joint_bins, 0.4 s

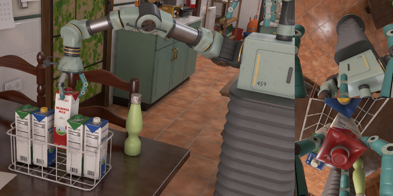R joints 123 39 129 51 14 80 -99, 426 -713 1067, 13 2 -99, -99 -10 -13, 65, tips 0 -45 146, 31 22 146, -32 22 146. L joints 147 -7 -102 50 -92 146 -87, 379 -72 1437, 0 0 -100, 0 -100 0, 142, tips 0 82 147, 71 -41 147, -71 -41 147. Torso joints 424. Camera 1591 101 1574, -87 -36 -34, -41 91 8

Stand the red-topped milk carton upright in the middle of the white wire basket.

92 125 121 125 173 125 114 91 128 128 128 128 128 128 128 128 128 128 128 129 129 128 128 129 255 128 128 128 128 128 128 128 128 128 128
